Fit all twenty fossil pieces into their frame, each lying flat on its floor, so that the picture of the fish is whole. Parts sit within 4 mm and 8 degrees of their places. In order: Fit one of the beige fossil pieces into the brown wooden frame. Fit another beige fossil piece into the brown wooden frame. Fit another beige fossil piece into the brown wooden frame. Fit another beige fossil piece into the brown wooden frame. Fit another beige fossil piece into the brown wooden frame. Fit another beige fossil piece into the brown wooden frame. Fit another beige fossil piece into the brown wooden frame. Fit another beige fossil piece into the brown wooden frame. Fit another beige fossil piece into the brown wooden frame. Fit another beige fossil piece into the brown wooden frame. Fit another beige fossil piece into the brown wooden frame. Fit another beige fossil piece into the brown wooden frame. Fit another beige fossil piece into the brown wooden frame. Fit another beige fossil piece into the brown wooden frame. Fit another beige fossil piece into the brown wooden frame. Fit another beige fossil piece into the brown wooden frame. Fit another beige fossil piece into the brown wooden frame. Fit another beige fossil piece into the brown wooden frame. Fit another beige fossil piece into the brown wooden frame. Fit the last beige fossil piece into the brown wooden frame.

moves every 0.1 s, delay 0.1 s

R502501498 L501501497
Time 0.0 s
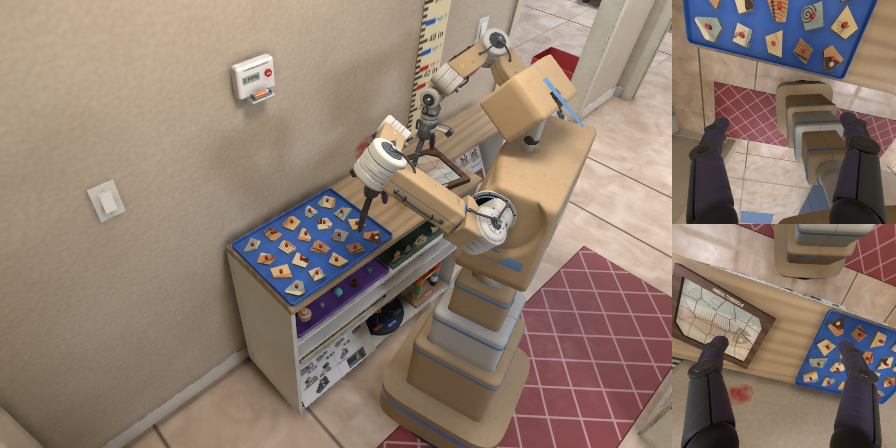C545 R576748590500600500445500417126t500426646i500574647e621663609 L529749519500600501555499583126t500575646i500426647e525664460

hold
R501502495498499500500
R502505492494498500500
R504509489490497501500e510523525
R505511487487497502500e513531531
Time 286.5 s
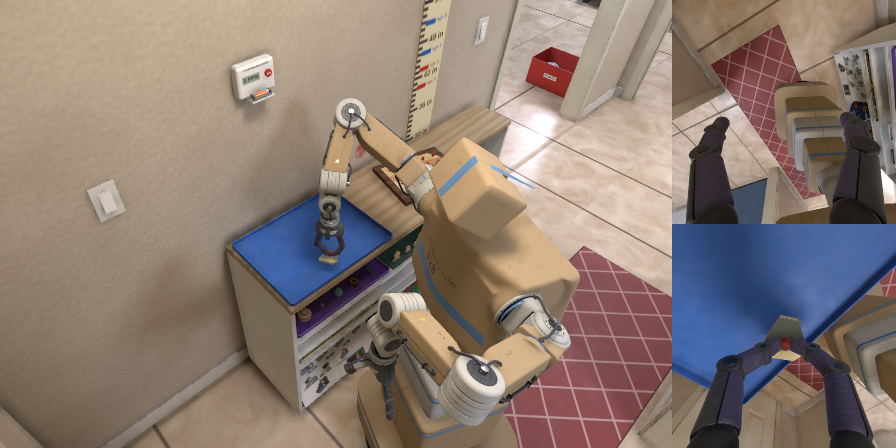C545 R496799525500600500598500481007t500490645i500513646e516691559 L525772392499600500468500595126t500575646i500426647e562696347

R516501537500518500500
R516500541501519500500
R516500543501520500500
R517500542501520500500e538530540
R519500541501520500500e537515528
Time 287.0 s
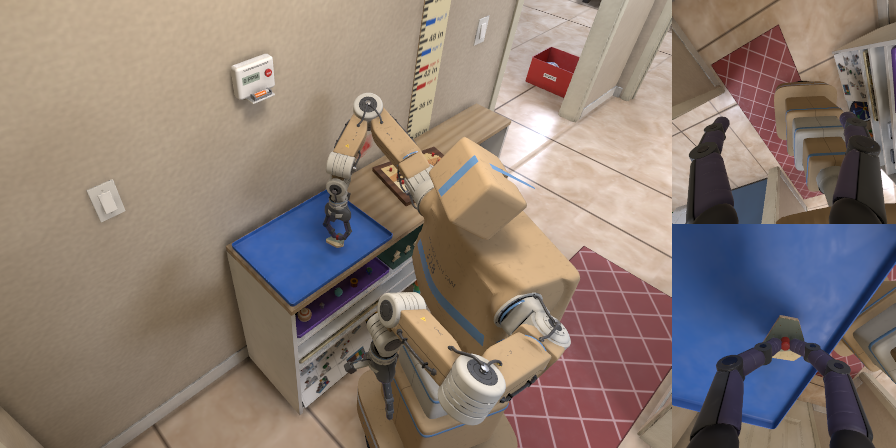C545 R503799545499600499587500451006t500490645i500513646e531699579 L525772392499600500468500595126t500575646i500426647e563696347

R521499540501520500500e534495514
R523498541502521500500e532481506
R526499540501521500500
R529500539501520500500
R532500537501520500500
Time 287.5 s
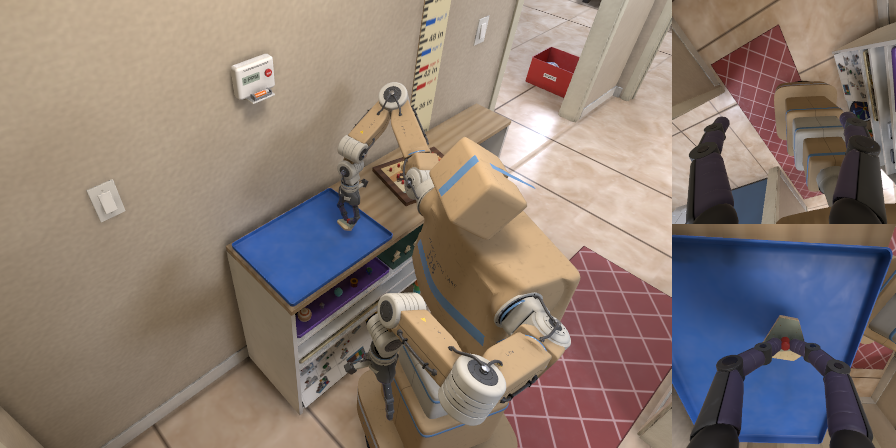C545 R514799566499600500564500423006t500490645i500513646e552694587 L525772392499600500468500595126t500575646i500426647e563696347

R535500535501521500500
R537500532500521500500
R539500529500520499500
R540500526501519499500
R543500524501520499500
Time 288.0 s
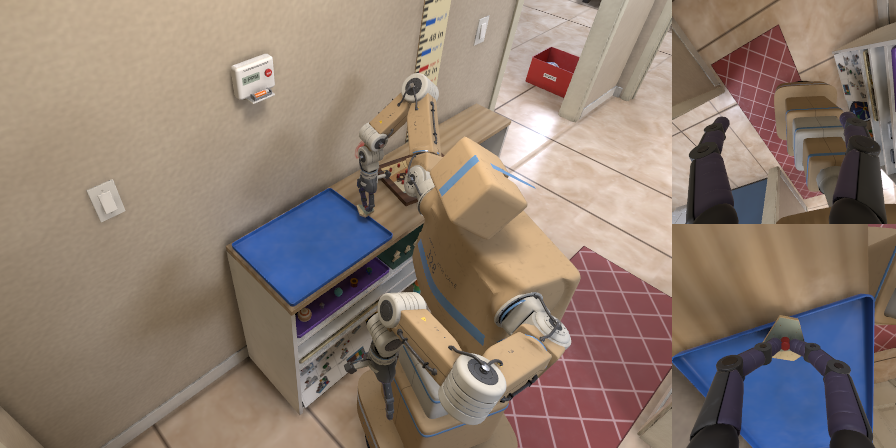C545 R531799583499600500532500405006t500490645i500513646e570685584 L525772392499600500468500595126t500575646i500426647e562696347

R544500521500520500500
R545500518500520500500e513499498
R546500518501521500500e511500498
R546500518501521499500e511503499
R546500518500520499500
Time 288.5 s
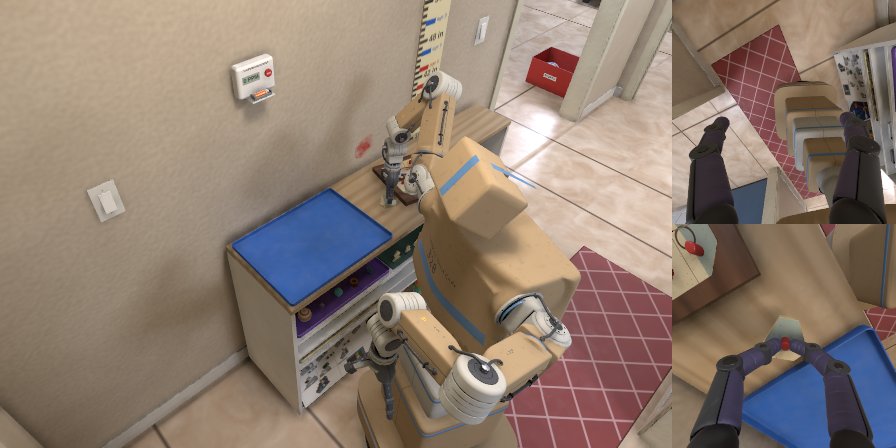C545 R553799593499600501496501400006t500490645i500513646e585681579 L525772392499600500468500595126t500575646i500426647e562696347

R545500521500520500500e505505502
R542500523500520500500e491502505
R540498529501521500500e481500507
R539497533502521500500e477503510
R537498534501521500500e475509516
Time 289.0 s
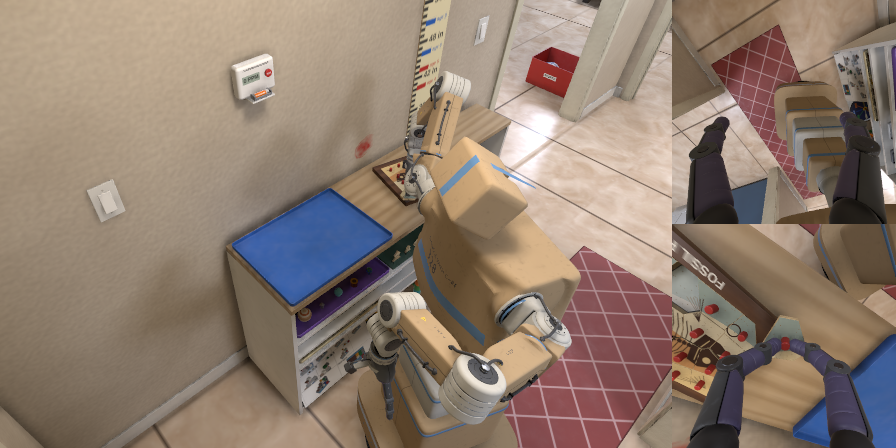C545 R574799606499600500460500408006t500490645i500513646e591679575 L525772392499600500468500595126t500575646i500426647e562696347

R534502531500519500500e479517520
R534501533500519499500
R533501532500520500500
R532501531500519500500
R528503527501517500500
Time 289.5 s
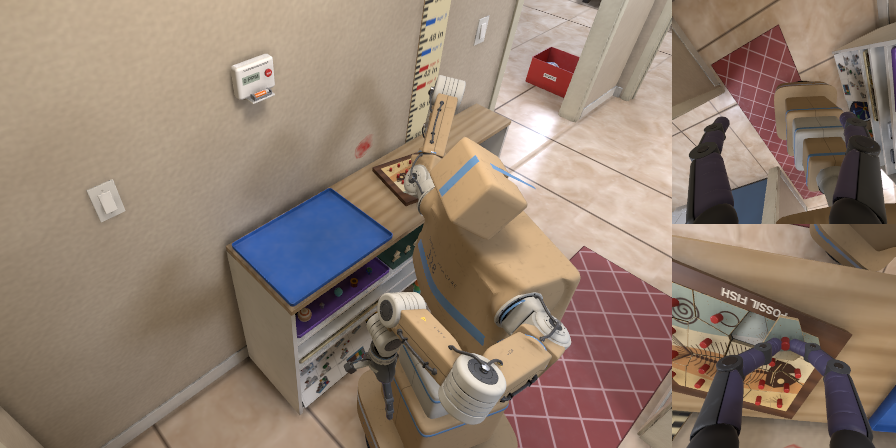C545 R591799623499600500430499429006t500490645i500513646e590683579 L525772392499600500468500595126t500575646i500426647e562696347

R520504518501512499500
R512504510501507499500
R506504504
hold
R502502499
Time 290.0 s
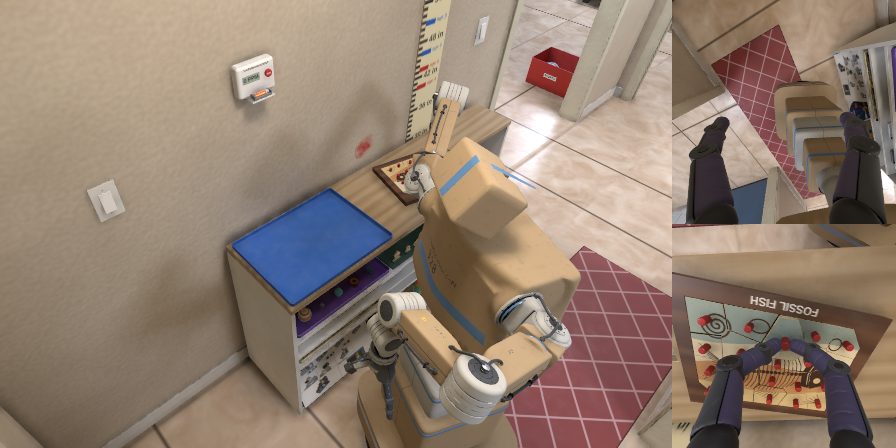C545 R598800631500600501420500440006t500490645i500513646e594690582 L525772392499600500468500595126t500575646i500426647e562696347

R502501498500500500500
hold
hold
R502501499
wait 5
R503500499
hold
hold
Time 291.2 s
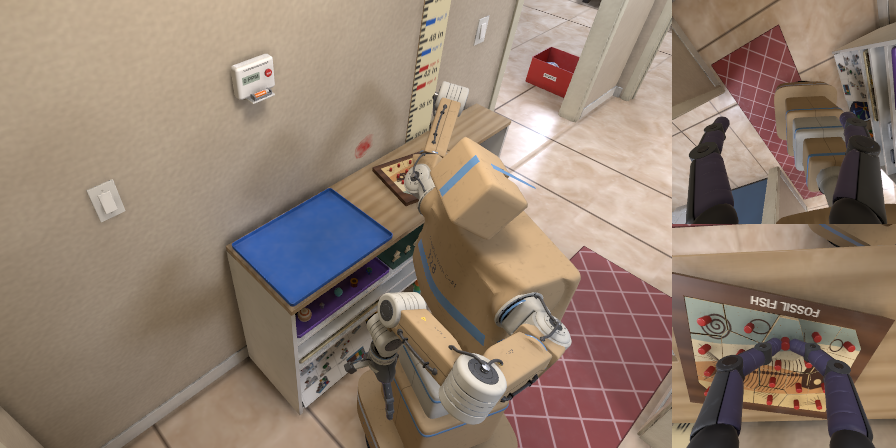C545 R598801631500600501420500440006t500490645i500513646e594690582 L525772392499600500468500595126t500575646i500426647e562696347

hold
R501502500
R500505502
R500507502
R500509502500499500500
R501508501
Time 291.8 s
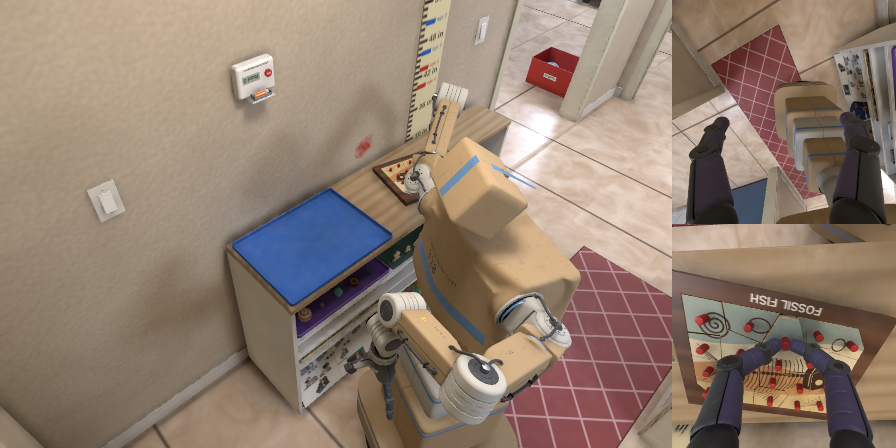C545 R598802631500600500420500440006t500490645i500513646e594692583 L525772392499600500468500595126t500575646i500426647e562696347

R501507499
R502504498
hold
R502501499
hold
hold
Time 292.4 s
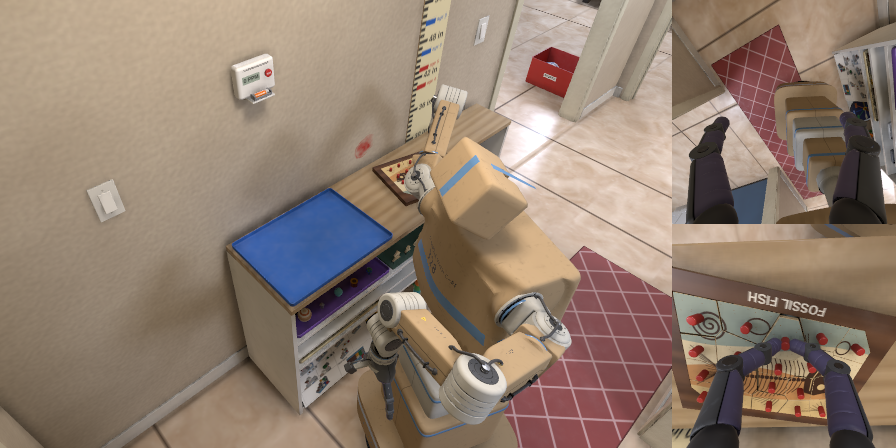C545 R598805632500600501421500439006t500490645i500513646e594694584 L525772392499600500468500595126t500575646i500426647e562696347

hold
R502501498
R502502498
R502504498
R501505499
R501505499
R502504499
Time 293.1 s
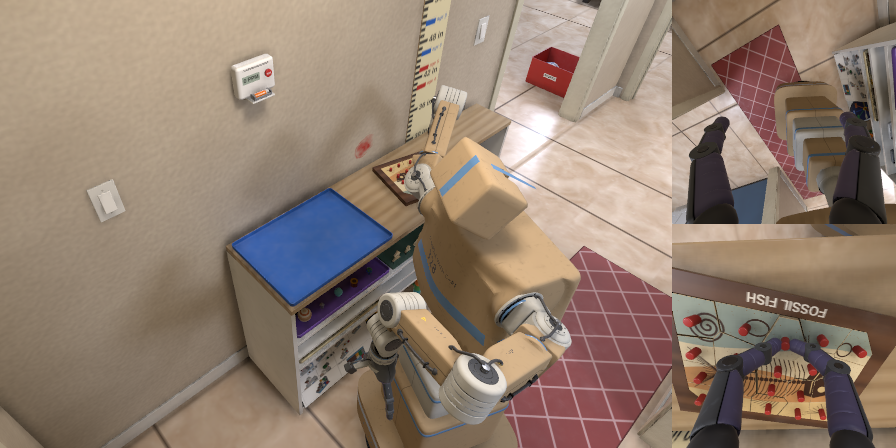C545 R597806632500600500421500439006t500490645i500513646e594695585 L525772392499600500468500595126t500575646i500426647e562696347

R502503498
R502502499
R502503499
R502503499
hold
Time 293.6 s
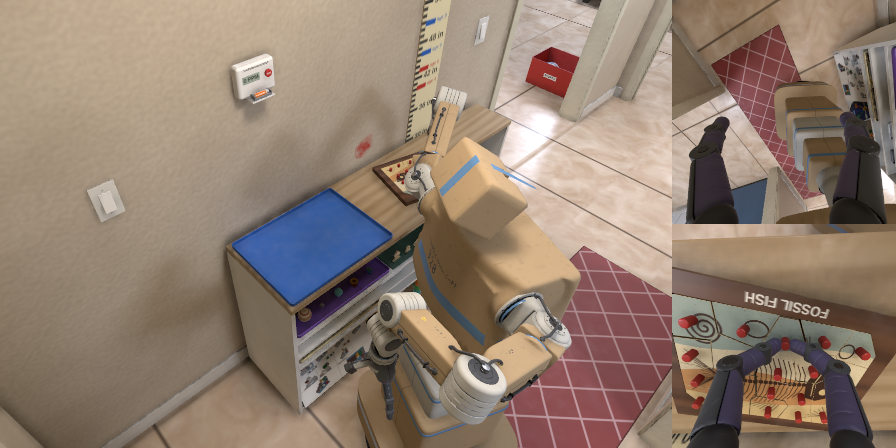C545 R598808632500600500421500439006t500490645i500513646e594696585 L525772392499600500468500595126t500575646i500426647e562696347

R502501498
hold
hold
Rt500507497i500489496
Rt500502499i500496499
R502498499t500499500i500501500
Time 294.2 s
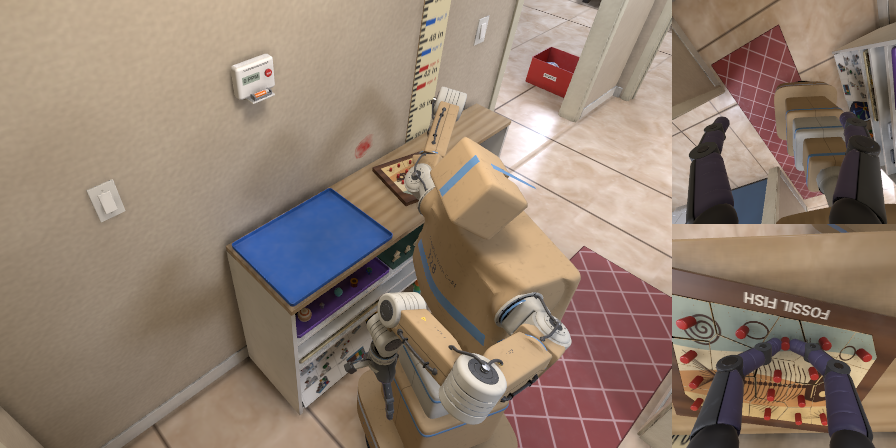C545 R598808632500600501421500439007t500490646i500513646e594696585 L525772392499600500468500595126t500575646i500426647e562696347

R502494499t500497500i500503500
R502486498t500495500i500505500
R502478497t500481500i500518500
R501472494t500480500
R500468489
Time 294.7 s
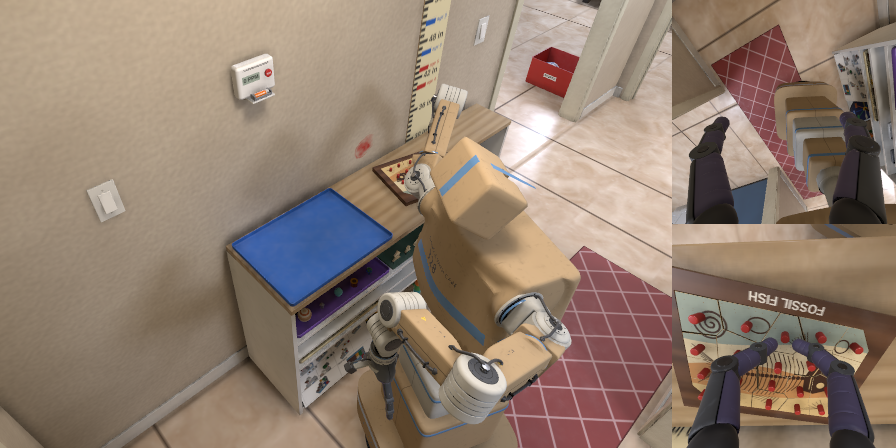C545 R598803632500600501421500439023t500481646i500520646e594692584 L525772392499600500468500595126t500575646i500426647e562696347

R498465482
R497464476
R496467473e471474489
R496472472e456477494
R499474476e456482495
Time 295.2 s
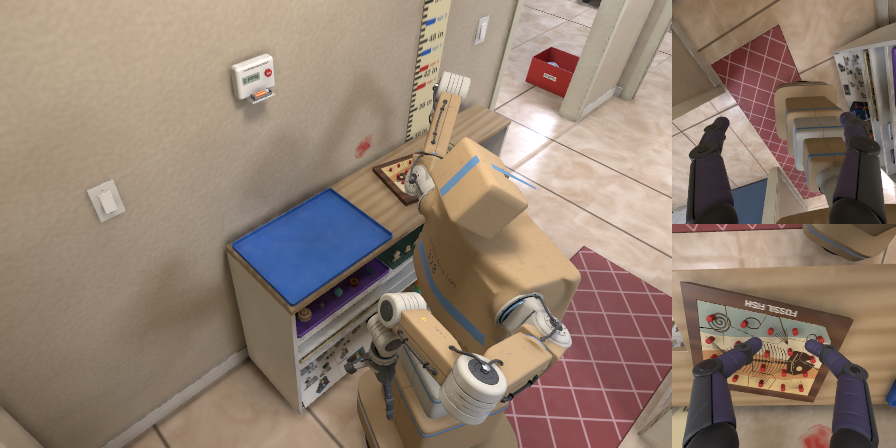C545 R595786622500600500421500438050t500466646i500533646e589677574 L525772392499600500468500595126t500575646i500426647e562696347

R499483480e466492498
R501491486e477499502
R502497494e487504506
R502499498e492506508
Re493506508
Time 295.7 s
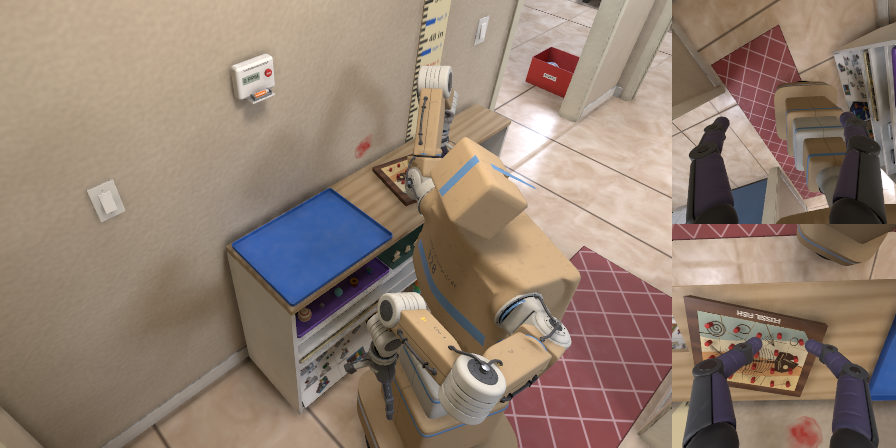C545 R593779614500600500421500439050t500466646i500533646e577669569 L525772392499600500469500595126t500575646i500426647e562696347

hold
R503499500
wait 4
R503498501
hold
hold
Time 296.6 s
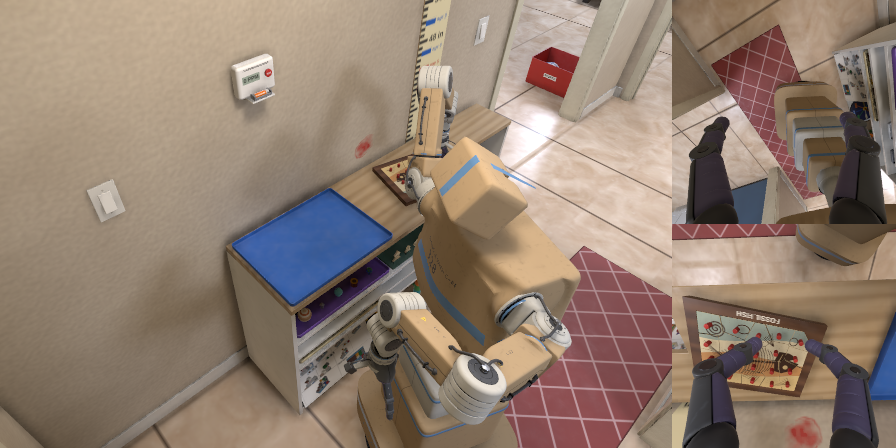C545 R593779614500600500421500439050t500466646i500533646e577669569 L525772392499600500468500595126t500575646i500426647e562696347

hold
hold
hold
hold
hold
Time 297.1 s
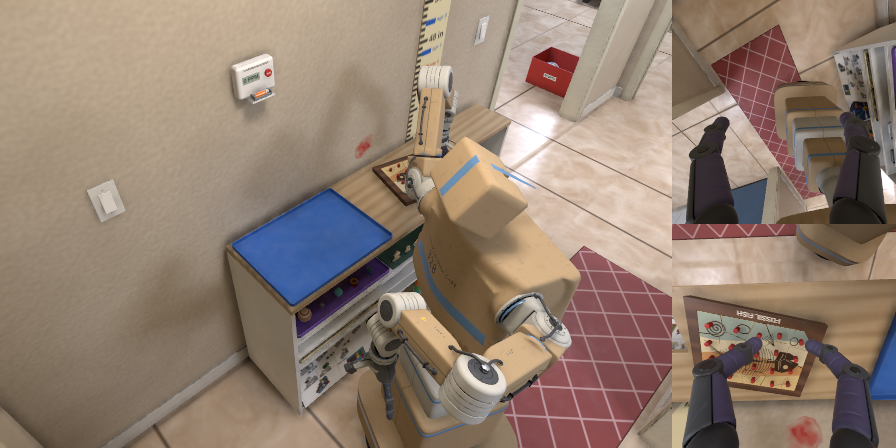C545 R593779614500600500421500439050t500466646i500533646e577669569 L525772392499600500468500595126t500575646i500426647e562696347

hold
hold
hold
hold
hold
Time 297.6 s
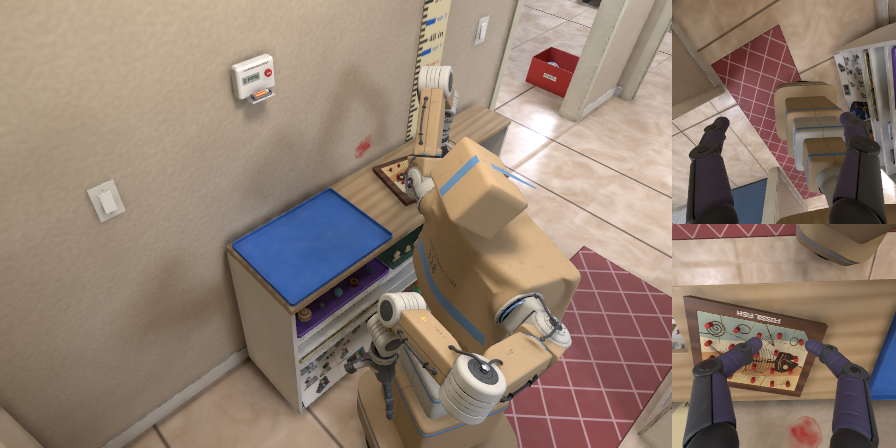C545 R593779614500600500421500439050t500466646i500533646e577669569 L525772392499600500468500595126t500575646i500426647e562696347

done
